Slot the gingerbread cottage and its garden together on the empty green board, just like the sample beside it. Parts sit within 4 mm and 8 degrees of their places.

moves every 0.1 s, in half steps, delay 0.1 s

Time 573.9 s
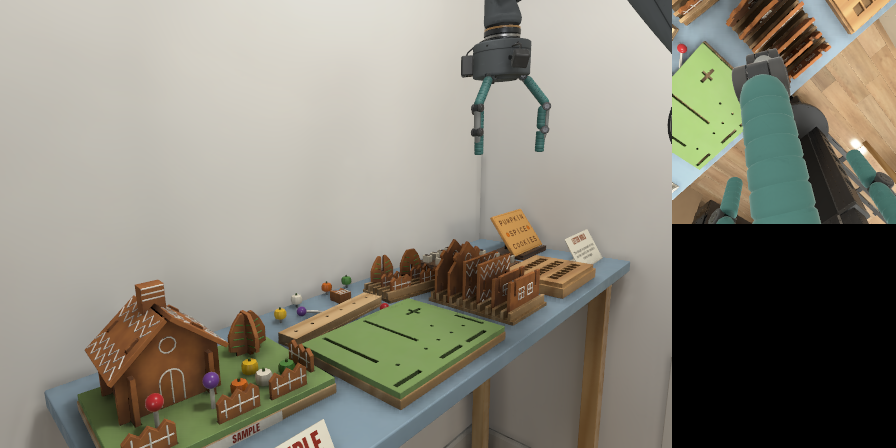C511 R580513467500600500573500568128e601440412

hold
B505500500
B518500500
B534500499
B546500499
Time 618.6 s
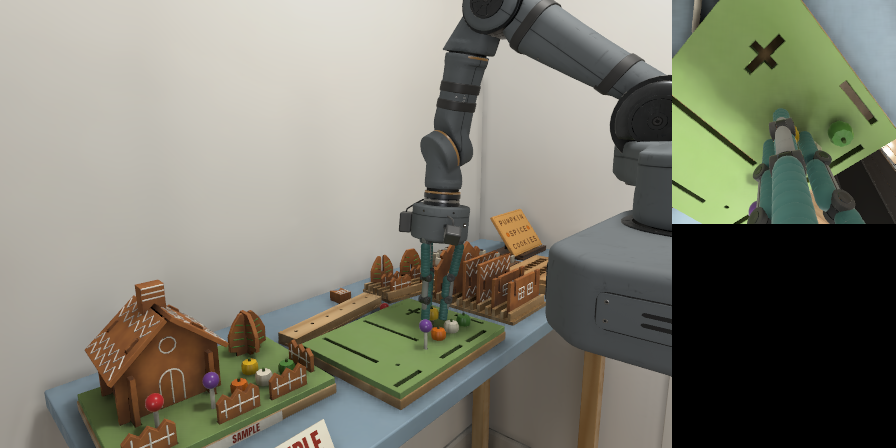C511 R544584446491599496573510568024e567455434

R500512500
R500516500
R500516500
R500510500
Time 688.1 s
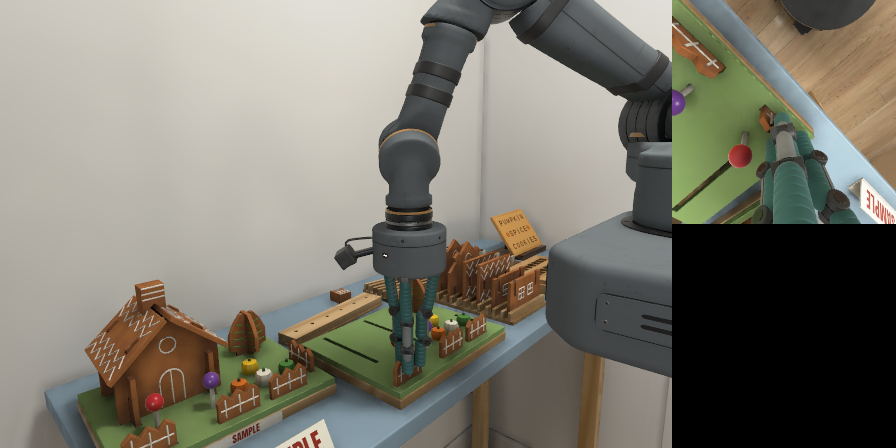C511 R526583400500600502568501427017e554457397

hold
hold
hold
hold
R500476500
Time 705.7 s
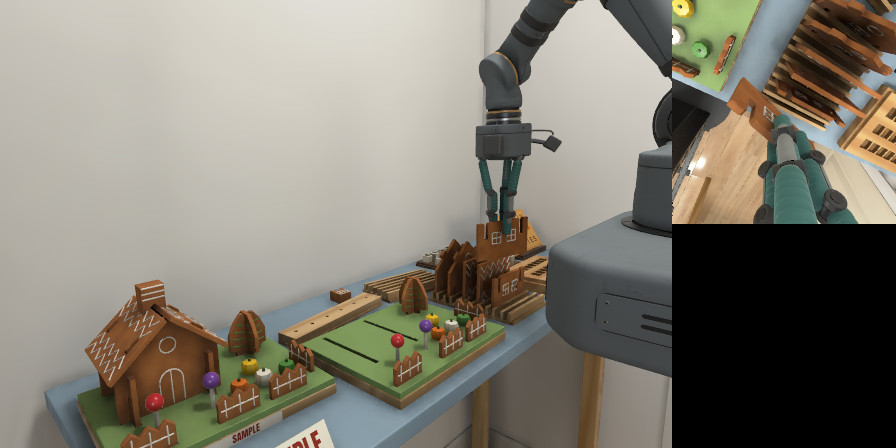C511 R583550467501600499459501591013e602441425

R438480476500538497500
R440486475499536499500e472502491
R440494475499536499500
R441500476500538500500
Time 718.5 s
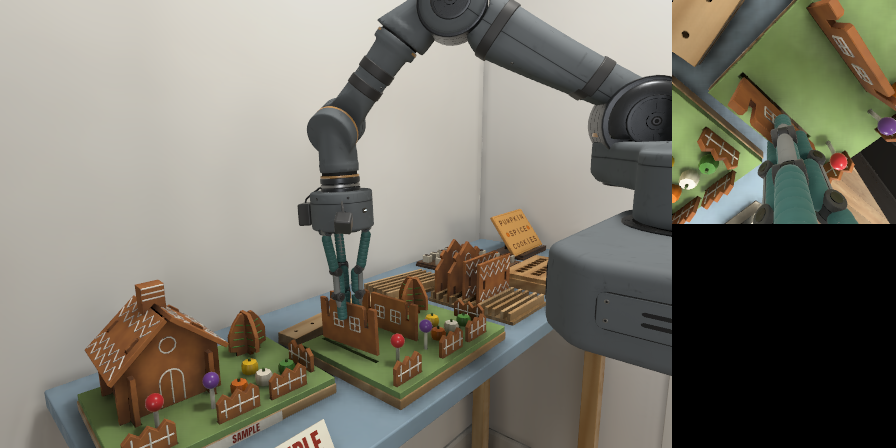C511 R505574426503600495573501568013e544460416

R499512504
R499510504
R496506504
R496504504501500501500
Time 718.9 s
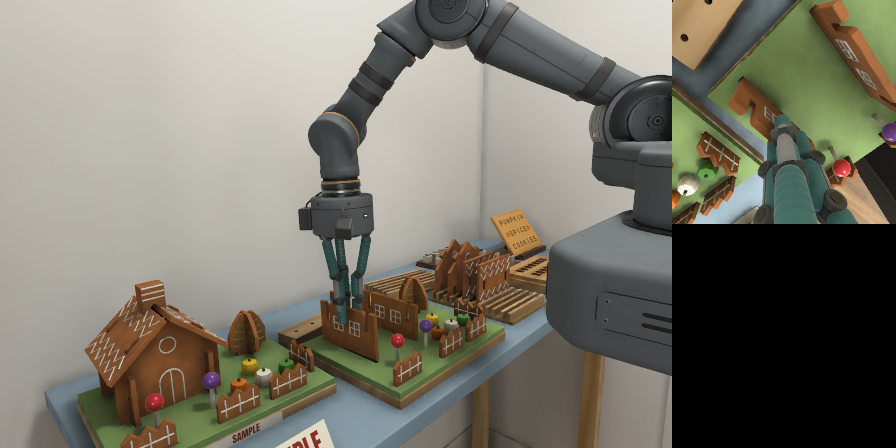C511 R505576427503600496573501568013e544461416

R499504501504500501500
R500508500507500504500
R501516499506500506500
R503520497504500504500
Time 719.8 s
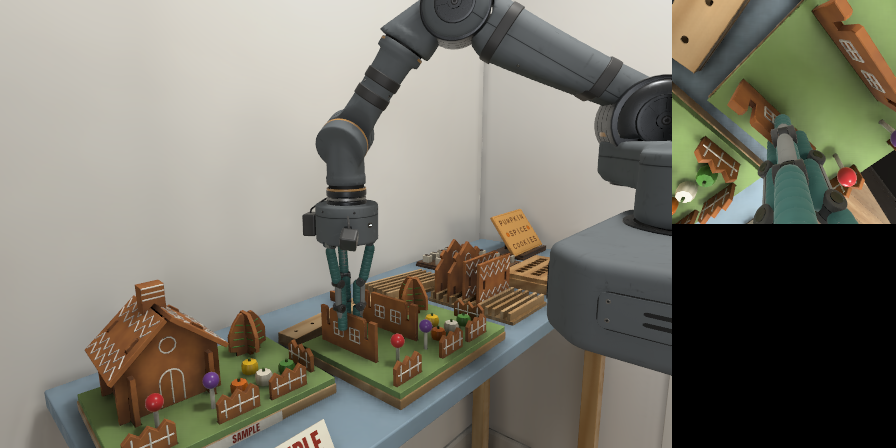C511 R505578426499600500573501568013e545462414

R500504500
R500502500500500500515
R500500500
hold
hold
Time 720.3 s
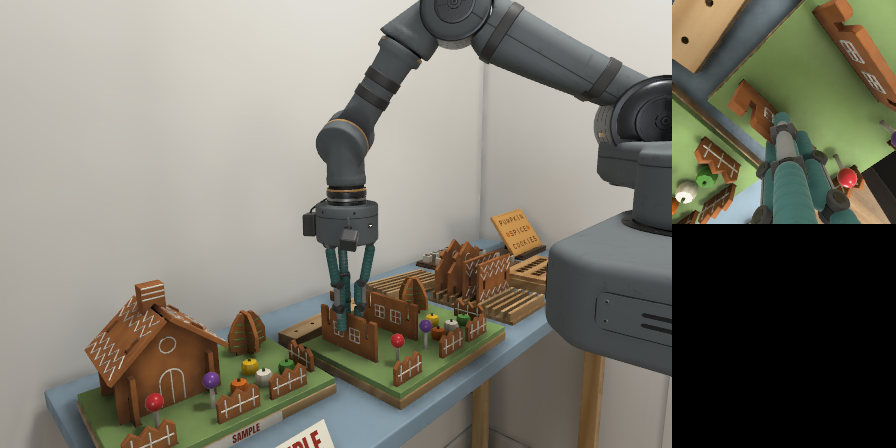C511 R505578427499600500573501568020e545461414

hold
R500500500
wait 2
R500476500
R503452503500502500504
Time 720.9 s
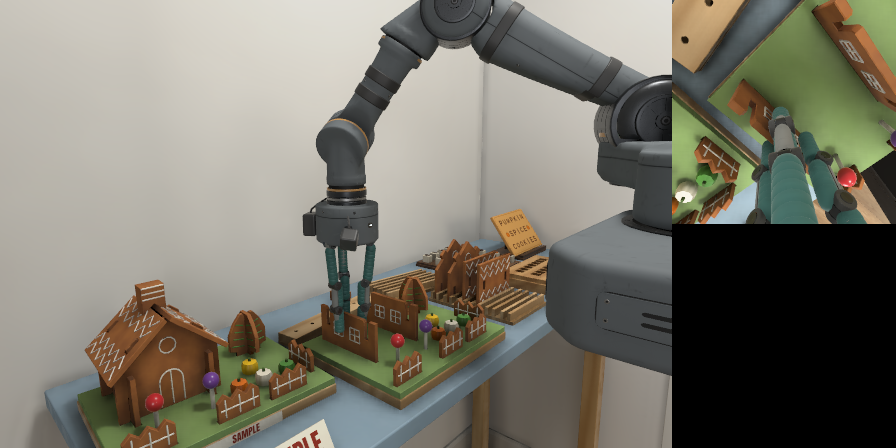C511 R505578427499600500573501568028e545461414

R519442520500512500500
R536448540500524500500
R546458556500532500500
R551468562499536499500
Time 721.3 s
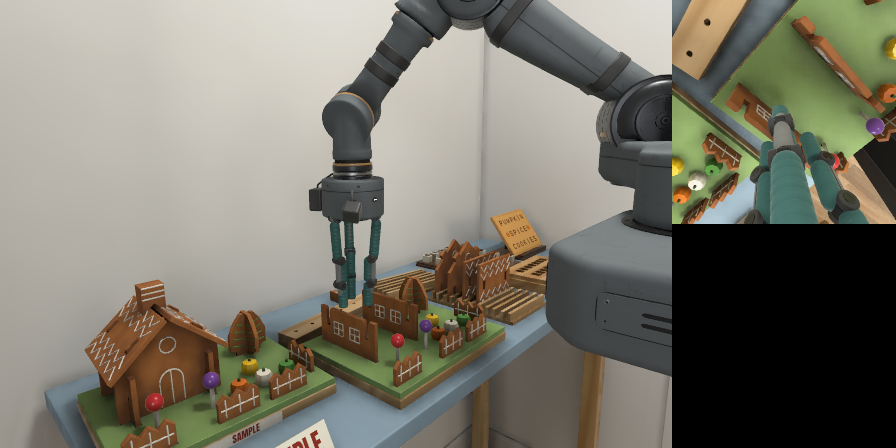C511 R508569429499600501577501563032e552454415

R553472563499538499500
R553474563501538499500
R556474563501538499500e546494522
R556476563500538500500
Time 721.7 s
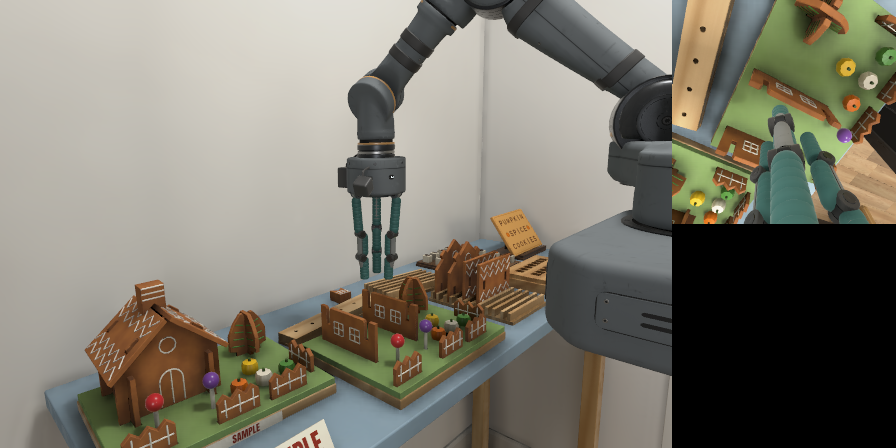C511 R520561444499600501593501537032e561450421

R553478563500538500500
R551480564501538499500
R553484563500538497500
R553488563500536500500
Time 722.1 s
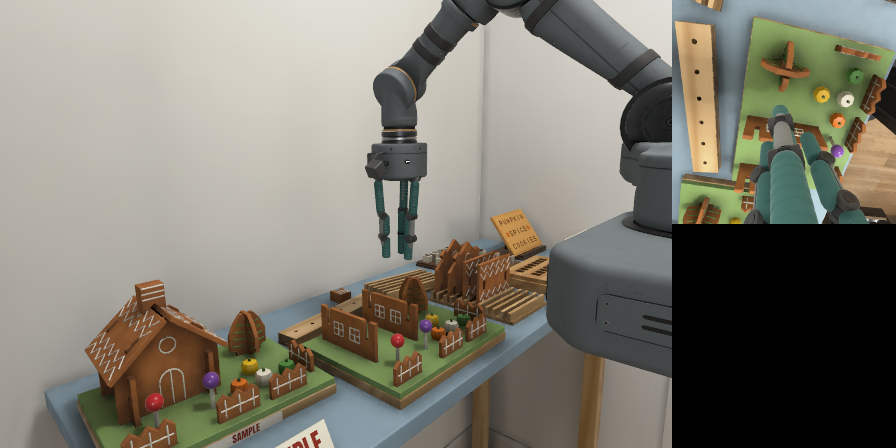C511 R530556456499600501599501513032e571449426

R556492566500538500500
R554494564500538500500
R551496564501538499500
R553500563501538499500
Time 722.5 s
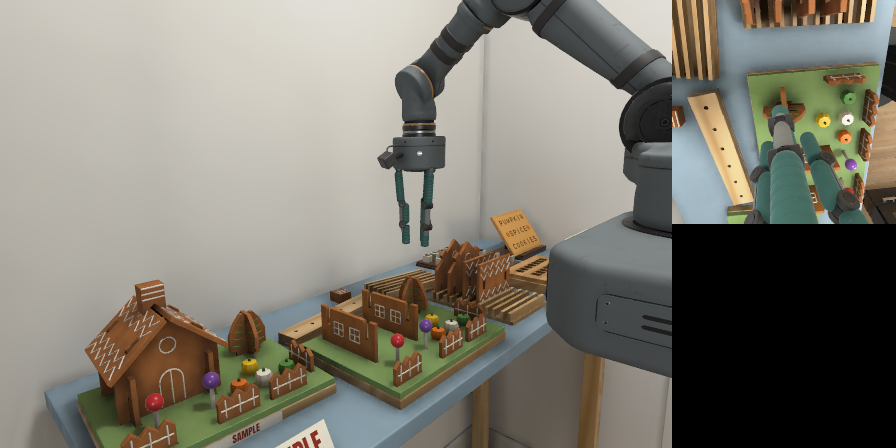C511 R542554470499600500599501485032e577450432

R553502563500538500500
R554504564500538500500
R553506566501536499500
R551508564501536499500
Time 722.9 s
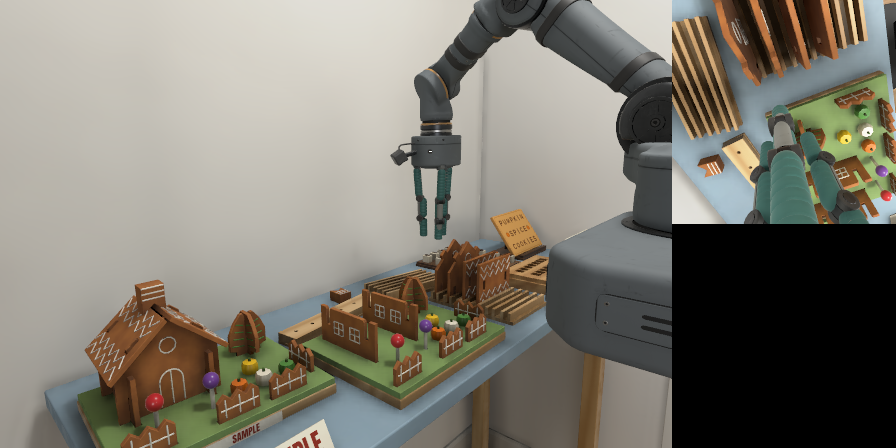C511 R555554485499600500589501454032e582453440

R551506562500536500500e526528536
R550508560501536501500e528530534
R543510550503530500500
R529510536501520499500
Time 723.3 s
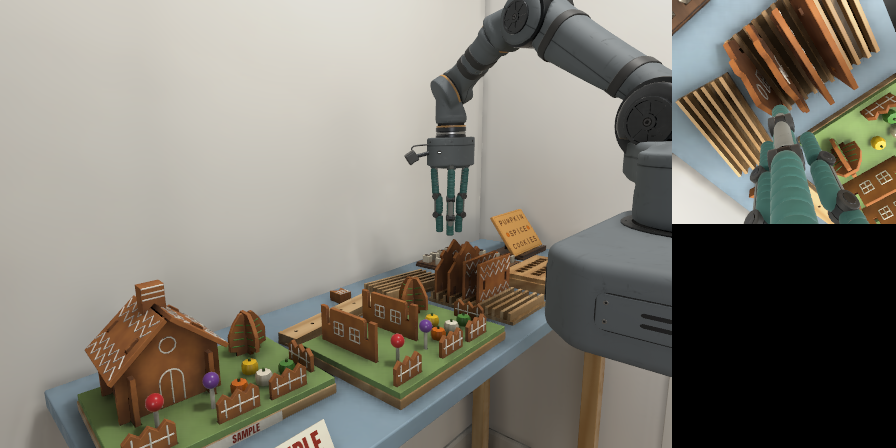C511 R566555498499600500573500432032e587459448

R511506517501510499500
hold
hold
hold
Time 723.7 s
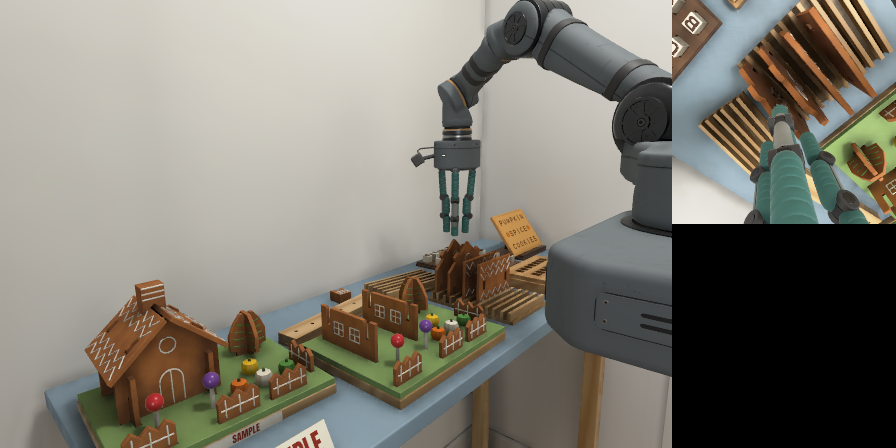C511 R570557503500600500566500425032e589461451

R500512500
R500524500
R501534499
R501538501
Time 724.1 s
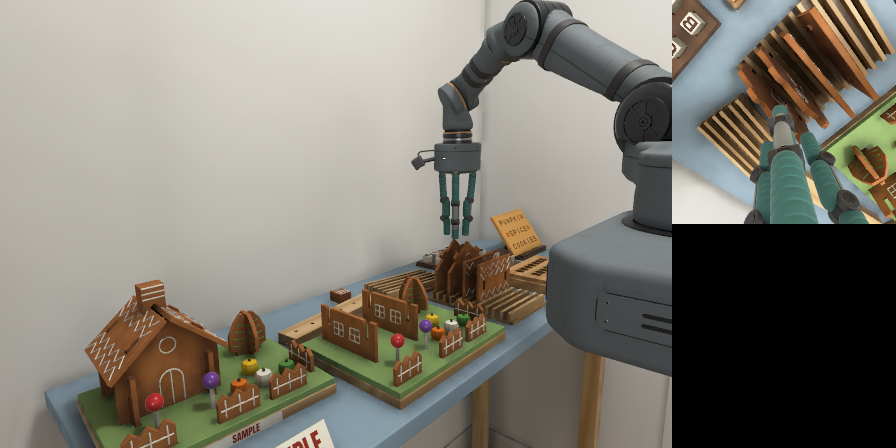C511 R570559503500600501566500425032e589462451

R500542500
R500538500
R500524500
hold
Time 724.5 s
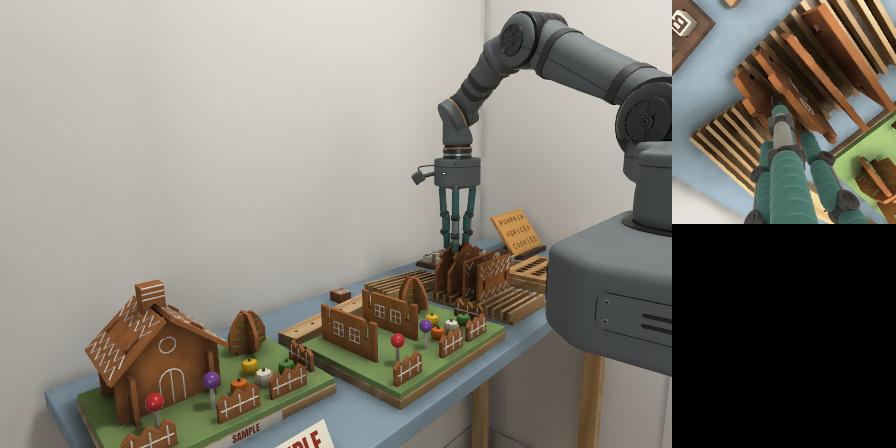C511 R570568503500600500567500425032e588466453

hold
R500498500500500500476
hold
hold
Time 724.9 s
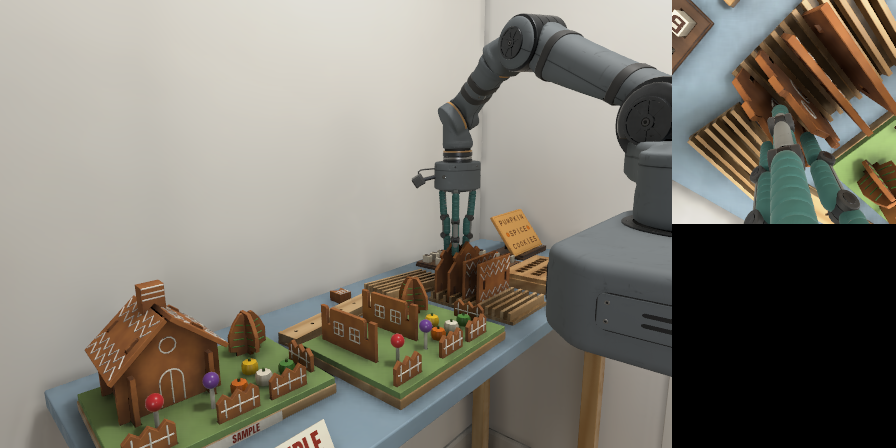C511 R570569503500600501566500425032e588467454

hold
hold
hold
hold
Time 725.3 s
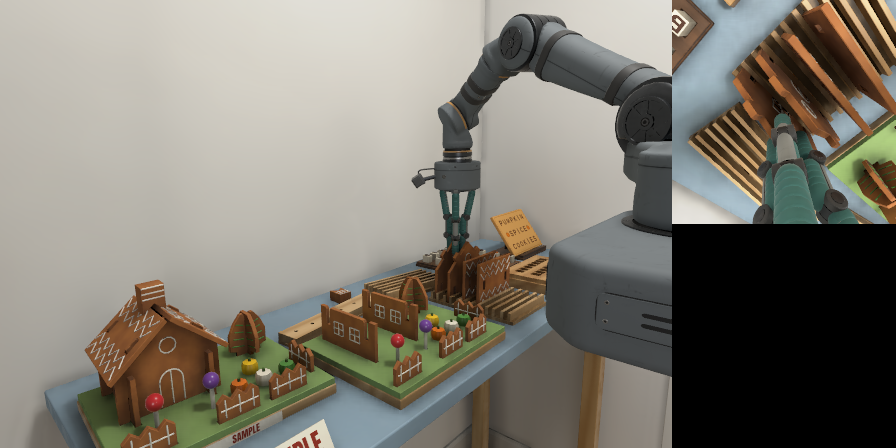C511 R570569503500600501566500425014e588467454

hold
hold
hold
R500474500
R499446496
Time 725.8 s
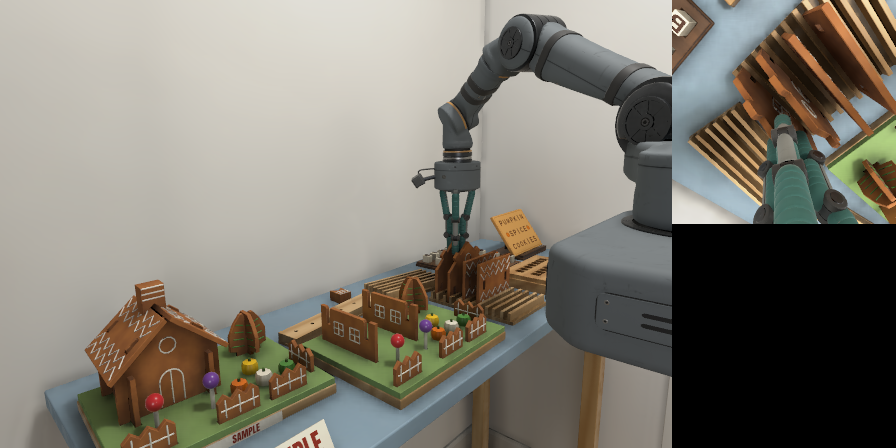C511 R570568503500600501566500425013e588467454

R488422484
R472414471
R451426453
R434444438
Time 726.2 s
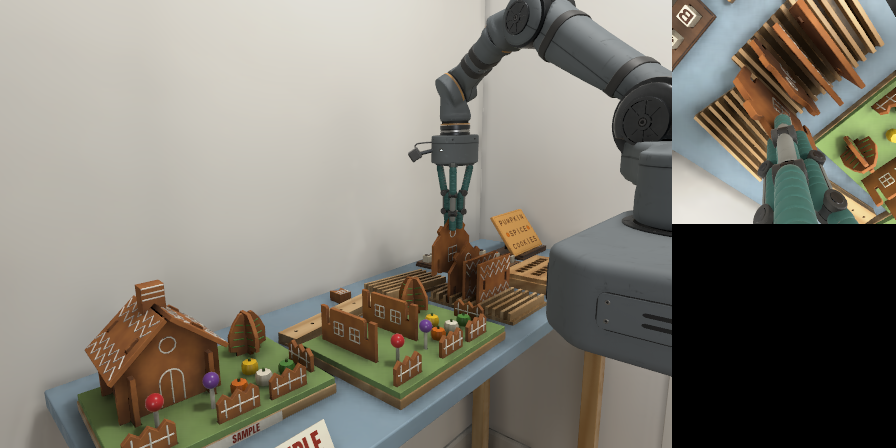C511 R566552499500600501566501425013e588458448

R426458430e472470451
R425464428499498501500
R426470424
R425476425
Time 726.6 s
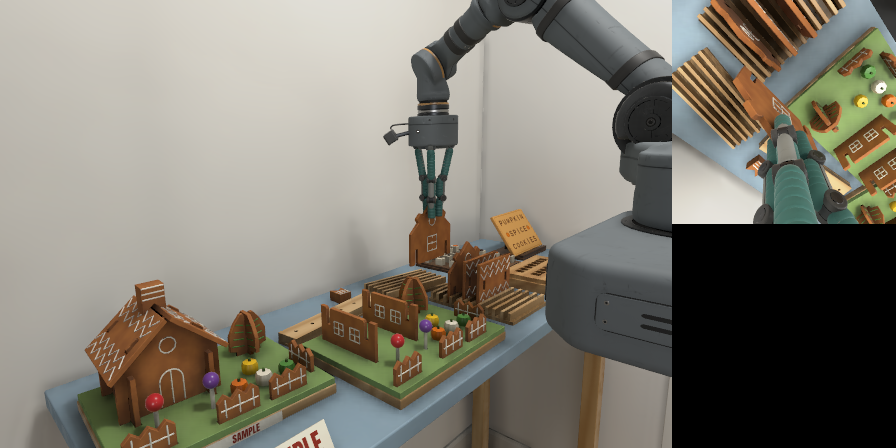C511 R551543484500600501567501426013e582450438

R421484424
R422490425
R423494424499498499500
R423500424
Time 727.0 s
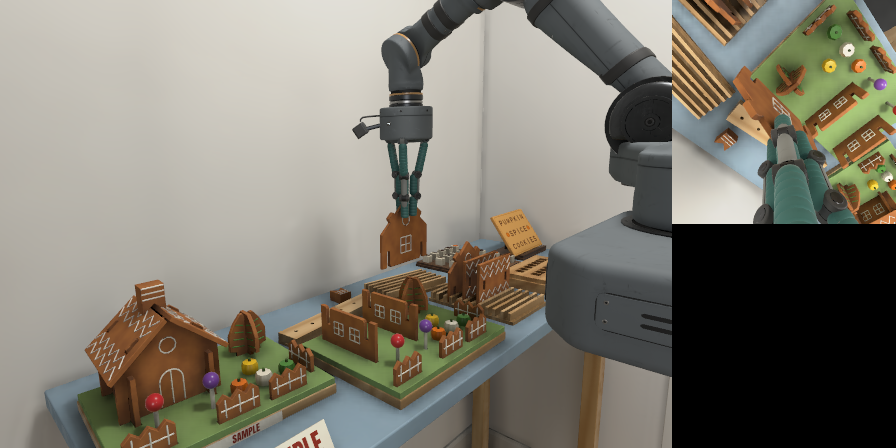C511 R534540468500600501567501426013e575445429

R422508425
R422512425
R426516427
R432518432
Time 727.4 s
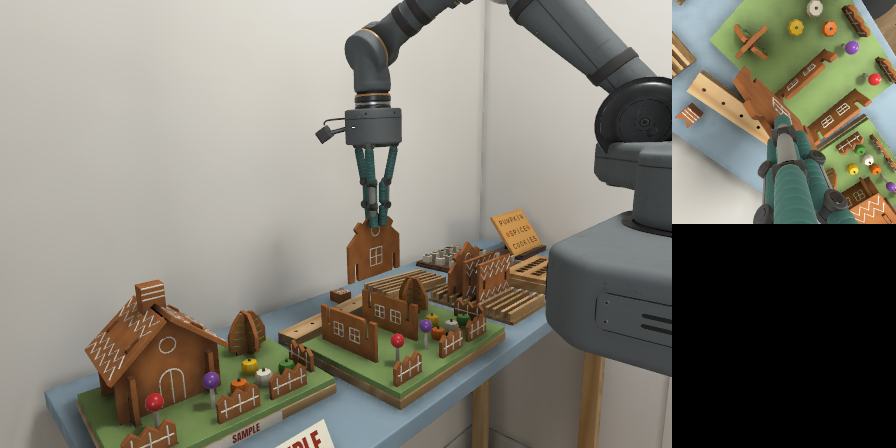C511 R517542452501600501568500426013e564445422

R446522447e468518481
R464524465e476520490
R486516486e489510497
hold
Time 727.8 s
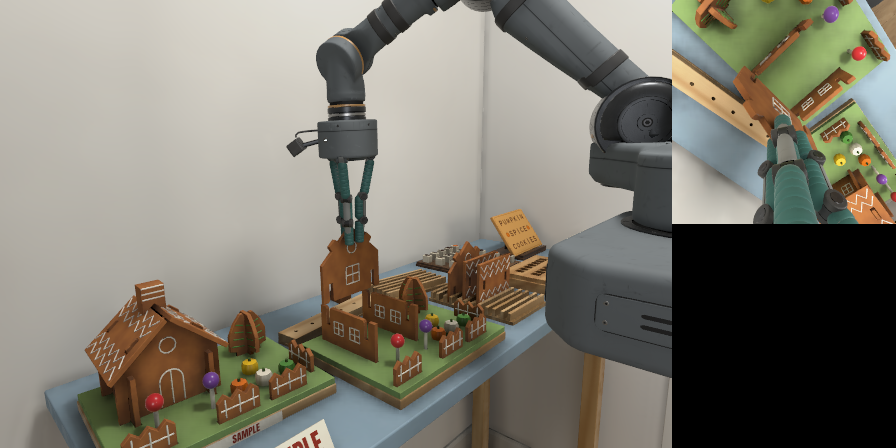C511 R508546442501600501568500426013e556448418

hold
hold
hold
R500506500500498503500
R501514501
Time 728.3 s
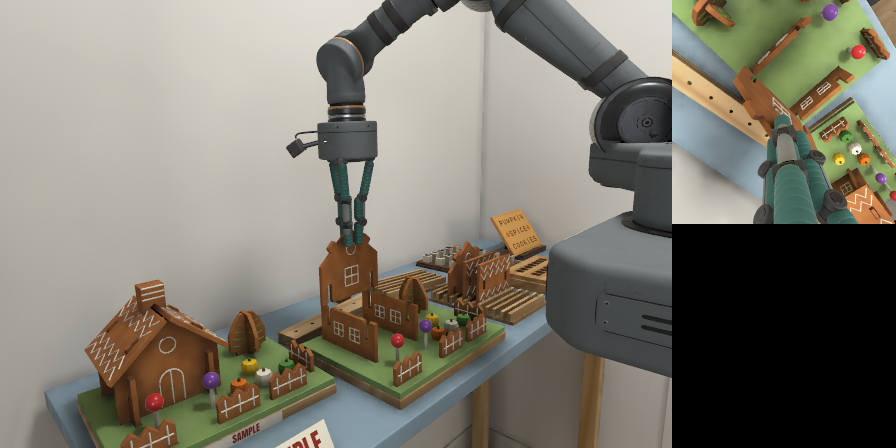C511 R507546442500600501568500426013e556448418

R501520501
R499524501
R500532500
R500540500
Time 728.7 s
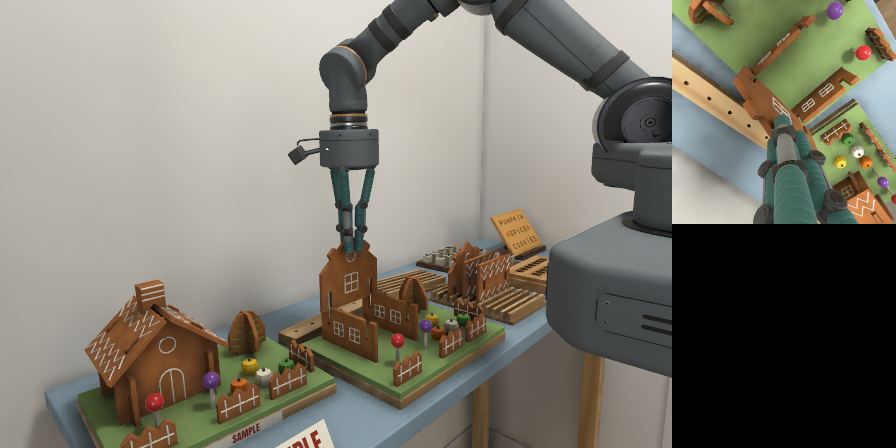C511 R507550442499600501568501427013e555450419

R500544500
R500544500
R499538499
R499534499
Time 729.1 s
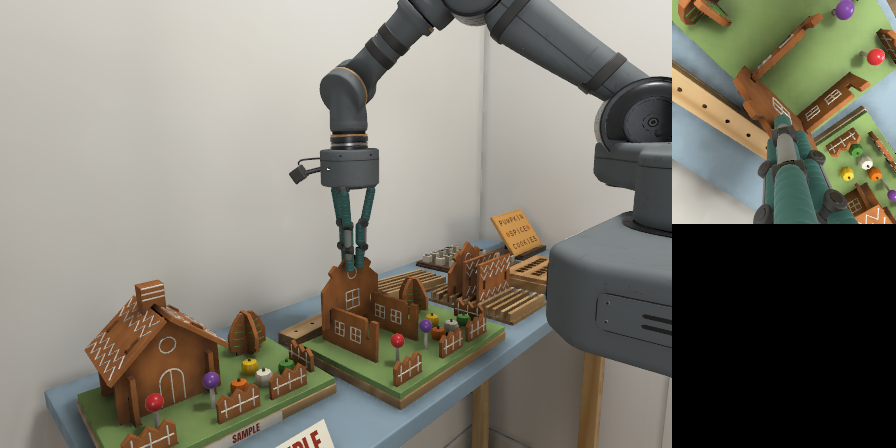C511 R508558442499600501568501427013e553453420

R500526500
R499520501
R500512500
R500508500
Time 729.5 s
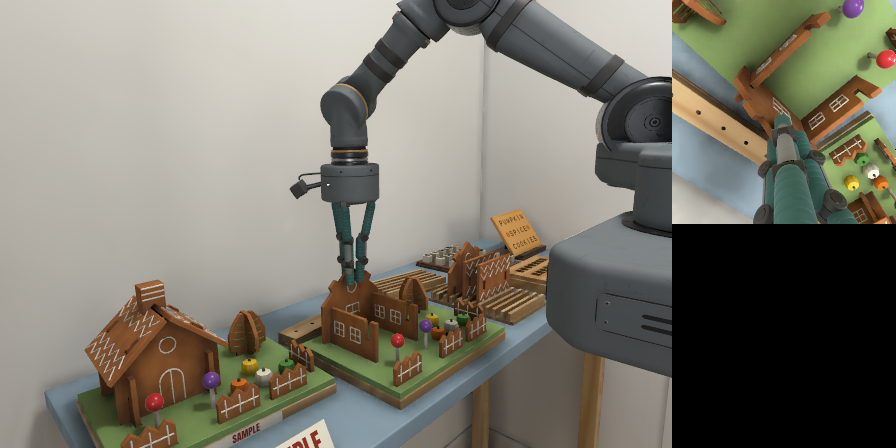C511 R507564442499600501568501427013e551456421

hold
hold
R500504500
R500502500500500500515
R500500500
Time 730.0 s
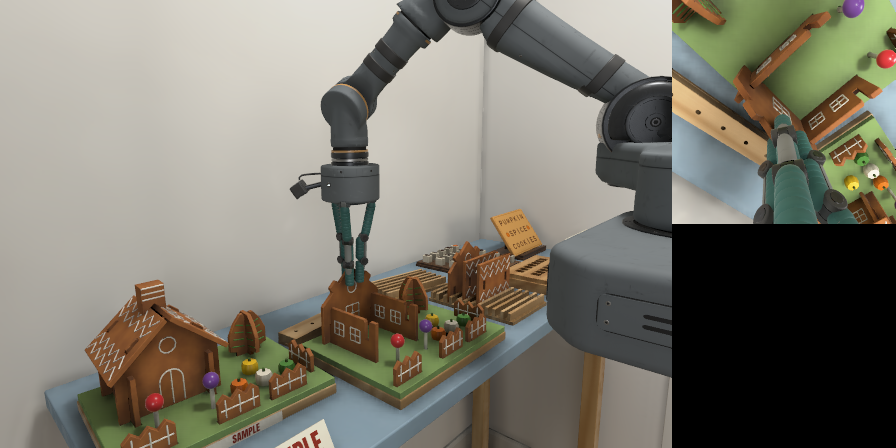C511 R507564442499600501568501427013e551456421

hold
hold
hold
hold
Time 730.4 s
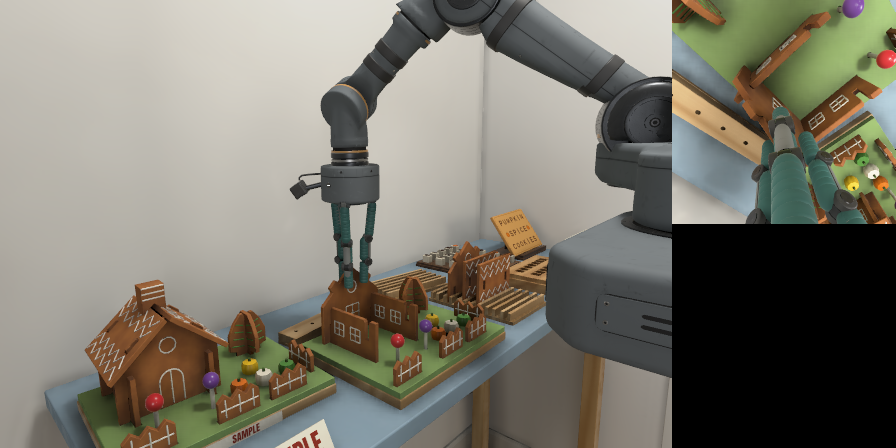C511 R507564442499600501568501427028e552456421

R500478500
R503456503500500500504
R518446513
R536454529
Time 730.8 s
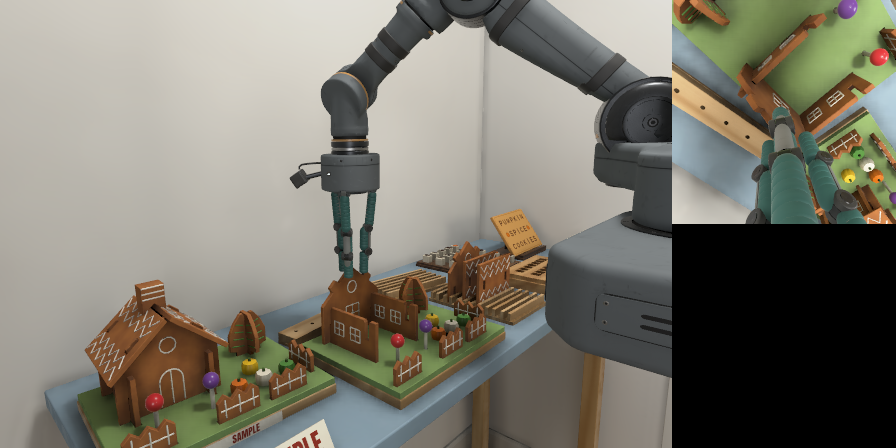C511 R507560442499600501568502427028e553453420

R556472546
R571490559
R578500563
R580504565
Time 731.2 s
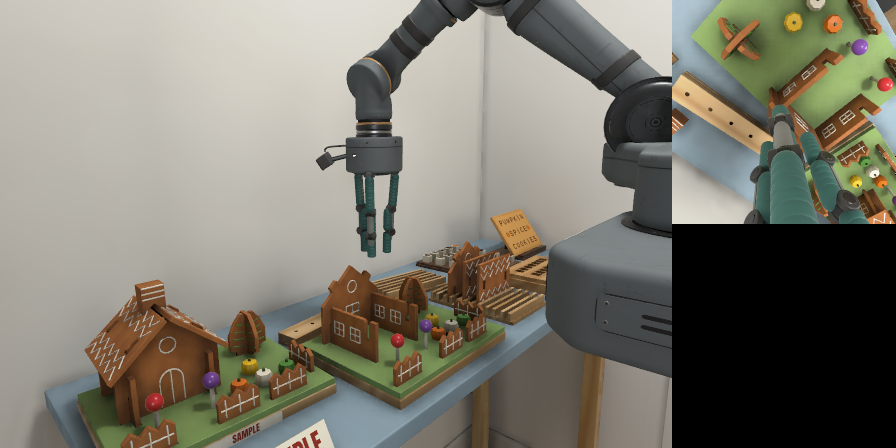C511 R521553453499600501568501427032e562449423

R581504564500502497500
R582504565
R580504565e546510530
R581504566e549512530
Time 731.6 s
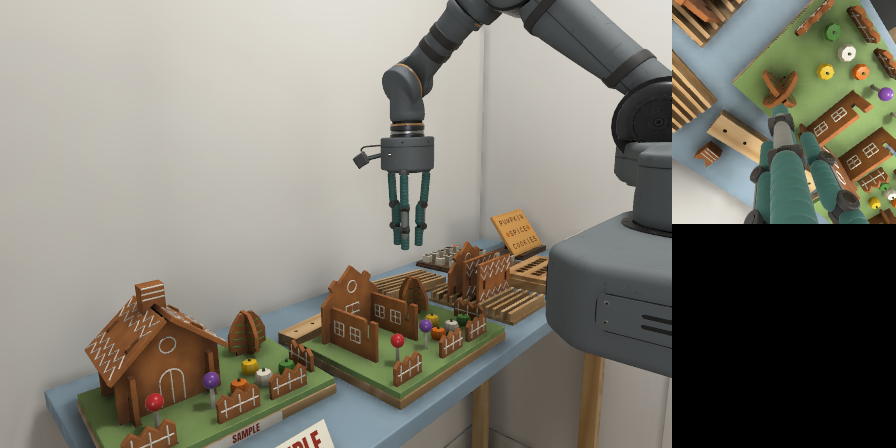C511 R538554467500600500568501426032e572449429

R582504565
R581504566500502500500
R577504565
R580504565
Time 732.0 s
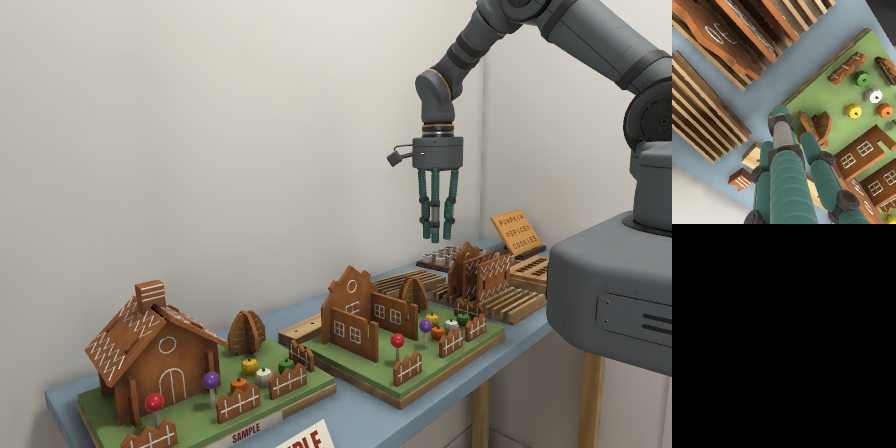C511 R555555481499600500567500426032e582451436

R580504565
R575506561
R559508549501502499500
R540510533
